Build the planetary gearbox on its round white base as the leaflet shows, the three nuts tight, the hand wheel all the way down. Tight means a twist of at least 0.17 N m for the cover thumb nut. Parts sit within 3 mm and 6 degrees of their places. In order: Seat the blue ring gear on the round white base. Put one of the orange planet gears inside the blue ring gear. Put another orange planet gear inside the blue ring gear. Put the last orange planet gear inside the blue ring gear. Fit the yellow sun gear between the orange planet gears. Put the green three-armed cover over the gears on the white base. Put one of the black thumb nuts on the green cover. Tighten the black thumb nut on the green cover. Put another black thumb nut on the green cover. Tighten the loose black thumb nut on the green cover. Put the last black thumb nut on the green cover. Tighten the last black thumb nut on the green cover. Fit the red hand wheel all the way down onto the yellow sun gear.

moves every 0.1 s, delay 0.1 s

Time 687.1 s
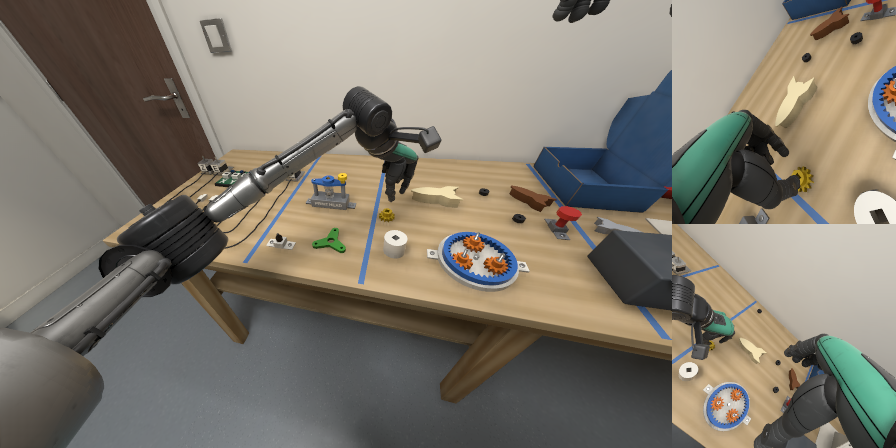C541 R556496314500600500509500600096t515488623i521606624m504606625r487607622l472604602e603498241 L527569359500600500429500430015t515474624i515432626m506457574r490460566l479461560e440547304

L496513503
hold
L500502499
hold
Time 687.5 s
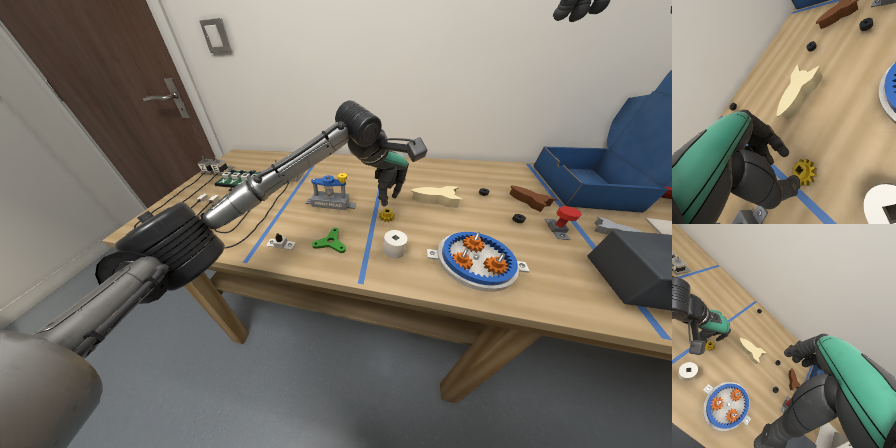C541 R556496314500600500509500600096t515488623i521606624m504606625r487607622l472604602e603498241 L525574361500600500430500429015t515474624i515432626m506457574r490460566l479461560e437549303

hold
L500504502500505500500t500502500i500498499
L499510505500510500500t500506500i500494499
L499517505500512500500
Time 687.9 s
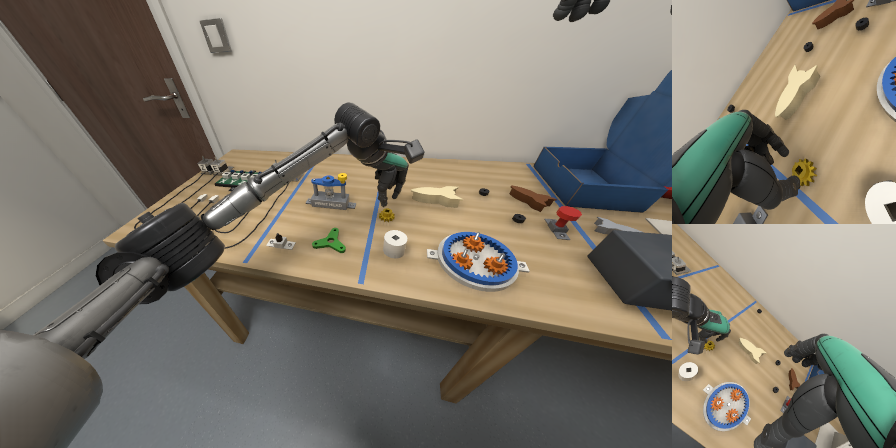C541 R556496314500600500509500600096t515488623i521606624m504606625r487607622l472604602e603498241 L525575361500600500426500432016t514475624i515432625m506457574r490460566l479461560e437550303

L500521503500511500500i500496500
L500520500500507500500
L499515500
L500508500
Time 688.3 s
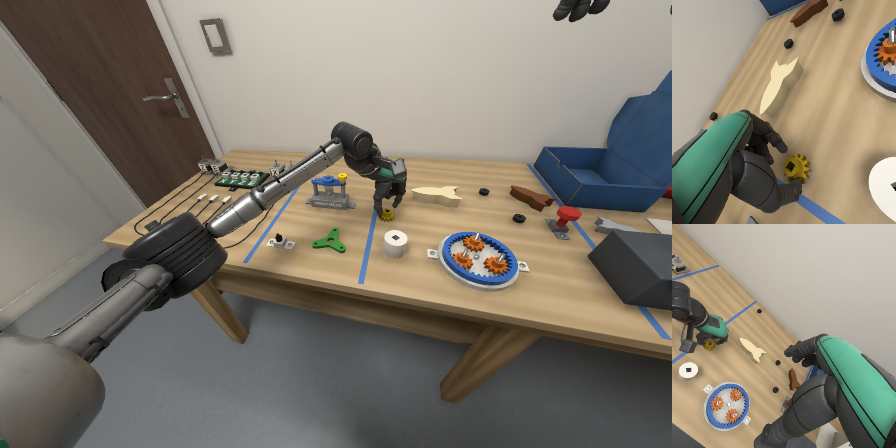C541 R556496314500600500509500600096t515488623i521606624m504606625r487607622l472604602e603498241 L525583362500600500418500442023t514480624i515426625m506457574r490460566l479461560e438553302

hold
L500500499
hold
Lt501498500i500502500
Lt501495500i500504500
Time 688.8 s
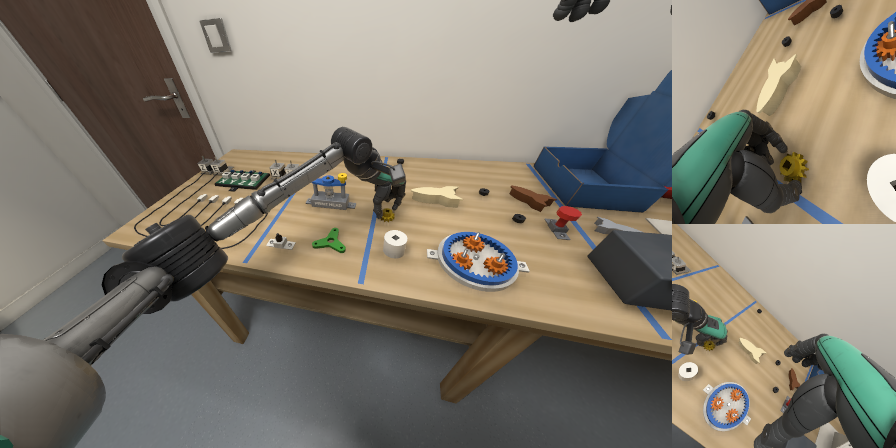C541 R556496314500600500509500600096t515488623i521606624m504606625r487607622l472604602e603498241 L525585362500600500418500442023t514480624i515426625m506457574r490460566l479461560e437554302

hold
Lt500496500i500504500
Lt500497500i500504500
Lt500497500i500504500
